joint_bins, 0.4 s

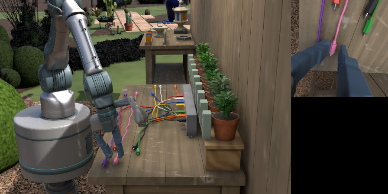R joints 61 28 110 17 36 21, 331 -449 34, 21 -3 -98, 97 -8 21, 22. Torso joints 106. Base. Camera 425 -1588 610, 0 95 -31, 100 -1 -3

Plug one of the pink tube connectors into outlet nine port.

127 134 132 134 117 122 62 128 128 128 128
